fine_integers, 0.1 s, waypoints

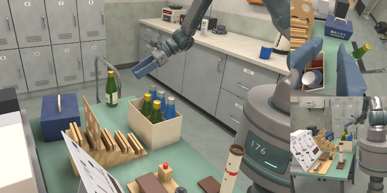R 301 -561 247, 77 -33 -54, -39 -92 0, 42. Base. Camera 840 244 628, -53 -71 -46, -81 58 3
30066,-56068,24676,25491,-5142,13889,4155,0,0,0

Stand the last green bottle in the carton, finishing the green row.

29588,-63537,23879,24129,-7364,13285,4155,8,-2,-1
